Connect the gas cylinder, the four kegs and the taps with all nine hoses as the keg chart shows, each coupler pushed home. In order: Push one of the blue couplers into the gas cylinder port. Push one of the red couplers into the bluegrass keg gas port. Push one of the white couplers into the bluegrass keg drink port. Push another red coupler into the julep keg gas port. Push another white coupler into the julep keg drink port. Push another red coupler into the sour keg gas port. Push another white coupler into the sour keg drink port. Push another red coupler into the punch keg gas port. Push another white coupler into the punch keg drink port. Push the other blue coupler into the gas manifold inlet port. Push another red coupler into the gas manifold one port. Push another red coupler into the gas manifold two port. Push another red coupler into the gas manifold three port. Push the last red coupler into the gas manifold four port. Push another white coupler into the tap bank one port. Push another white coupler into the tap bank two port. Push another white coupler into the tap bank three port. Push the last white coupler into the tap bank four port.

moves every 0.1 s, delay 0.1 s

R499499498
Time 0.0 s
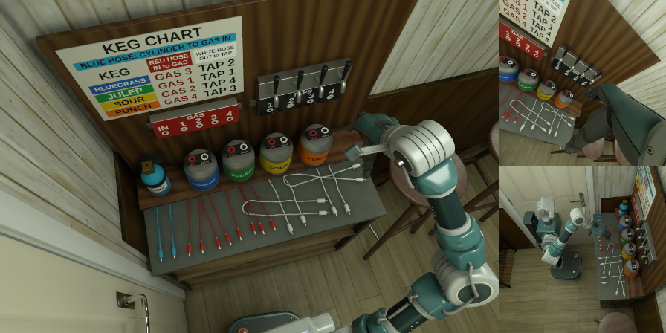C565 R562669339500600500488500599096t515488623i521606624m504606625r487607622l472604602e605678272

R499498498
R499494498e501496500
R498489498e501490500
R498484498e502484500
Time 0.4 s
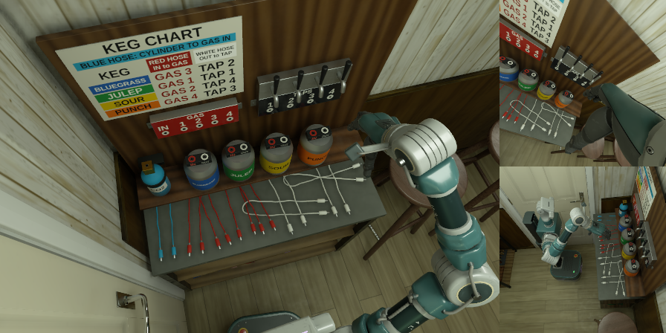C565 R562667339500600500488500599096t515488623i521606624m504606625r487607622l472604602e605675271

R498480499e501481501
R499475499e499478501
R499472499e497477501
R499473498e498477500
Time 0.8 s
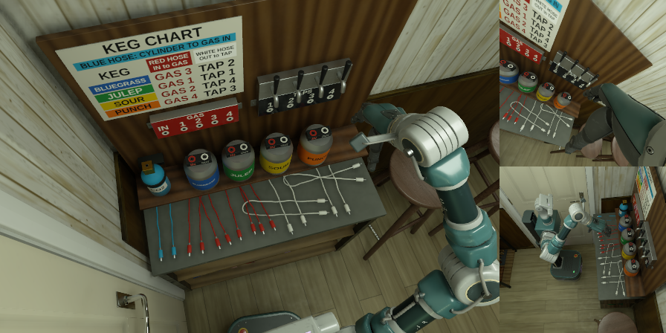C565 R562656339499600500488500599096t515488623i521606624m504606625r487607622l472604602e604666272

R499476498e500479500
R499479498e502480500
R499479499e502480501
R499478499e502479501
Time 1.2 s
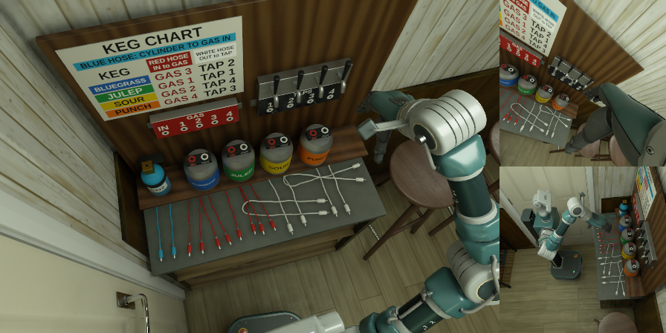C565 R562647339500600500488500599096t515488623i521606624m504606625r487607622l472604602e604657272

R499477498e501478500
R499478498e502479500
R498478498e501479500
R498477498e500479501
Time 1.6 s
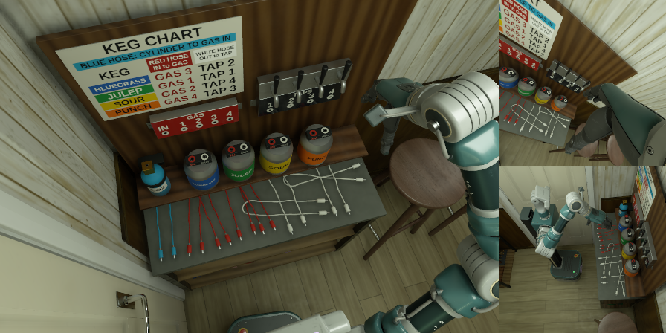C565 R562638339500600500488500599096t515488623i521606624m504606625r487607622l472604602e604648272

R499478498e501480501
R499478498e501480501
R499480499e502480500
R499478499e501479500
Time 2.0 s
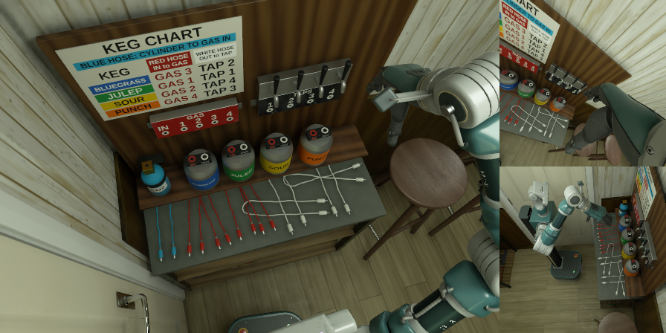C565 R562630339500600500488500599096t515488623i521606624m504606625r487607622l472604602e604639272

R499478498e501479500
R498477498e501479501
R498477498e501479501
R498478498e502479501
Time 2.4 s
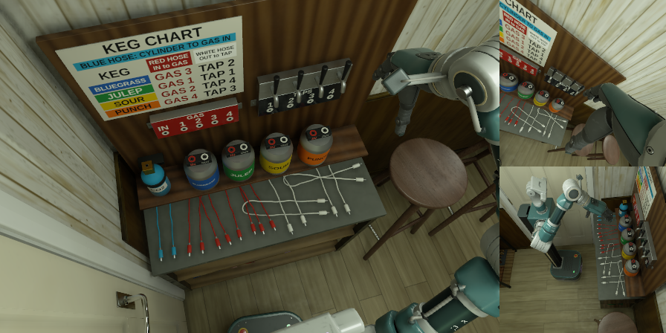C565 R562620339500600500488500599096t515488623i521606624m504606625r487607622l472604602e604630272

R499479498e502479500
R499481498e504481500
R499484498e505483500
R499490498e504489500
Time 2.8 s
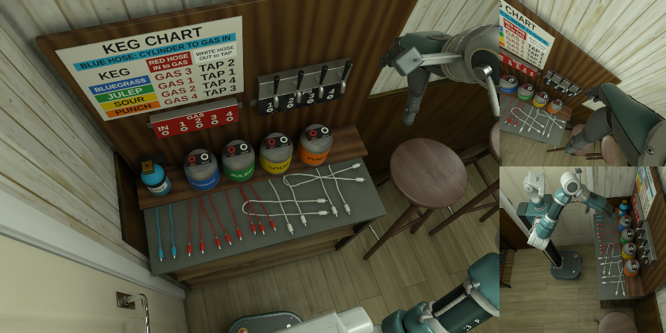C565 R562613339500600500488500599096t515488623i521606624m504606625r487607622l472604602e605622272

Re502496500
hold
R498498499
hold
hold
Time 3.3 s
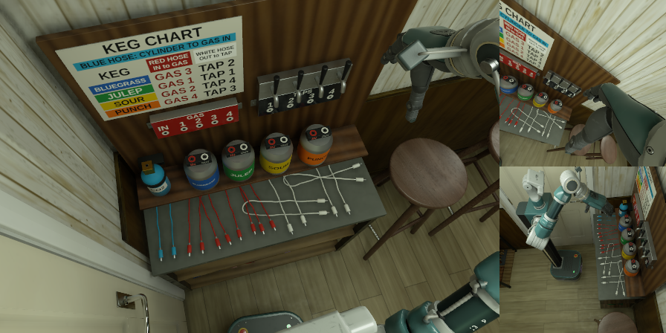C565 R562613339500600500488500599096t515488623i521606624m504606625r487607622l472604602e605621272

hold
R498500498
R496502500500501501500
R494505502499502503500
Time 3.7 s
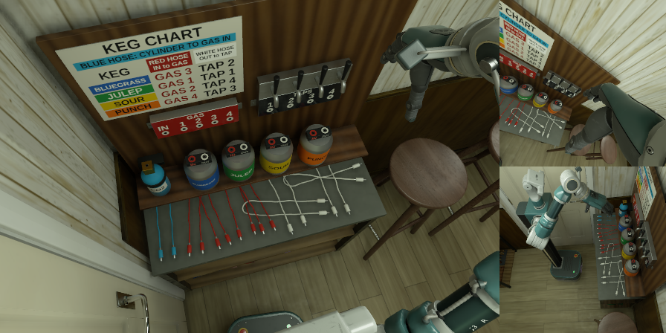C565 R561613339499600500489500599096t515488623i521606624m504606625r487607622l472604602e605621272

R491508504498503506500
R489511506497505508500
R487514508497506509500e504510511
R484517510496507510500e504512513
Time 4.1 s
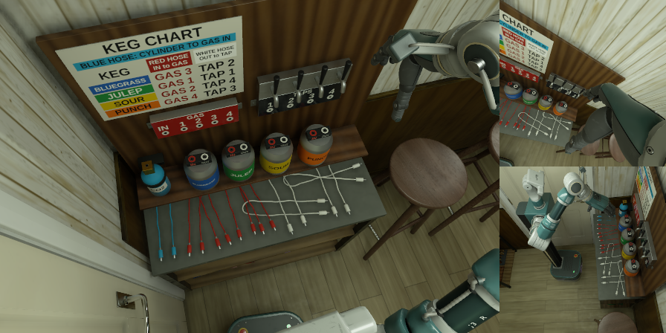C565 R556618343487599496496503600096t515488623i521606624m504606625r487607622l472604602e606623274

R481520511495508512500e505513514
R480522511493510514500e505515514
R478524510492511516500e506517515
R477526510491513518500e506519515
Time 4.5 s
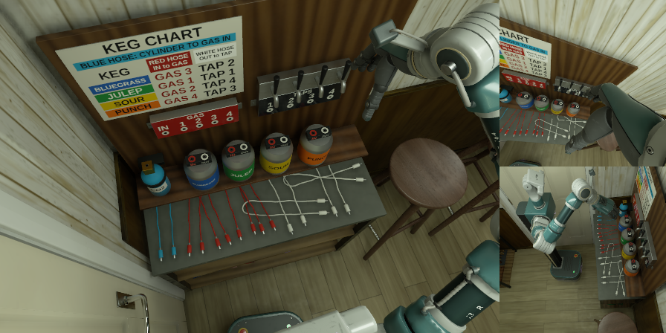C565 R548628348466593490509514599096t515488623i521606624m504606625r487607622l472604602e608629280

R476528510490514519500e507521515
R475530509488515520500e507523516
R475531508485516521500e507524516
R475532507483518521500e507526516
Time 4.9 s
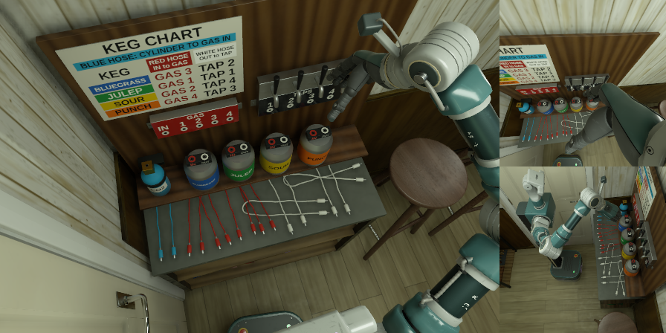C565 R537640352438577485523536591096t515488623i521606624m504606625r487607622l472604602e610637286

R476532506482520521500e507527515
R477532504480521521500e508529513
R479532502478521522500e509530511
R481532500476522522500e509531510
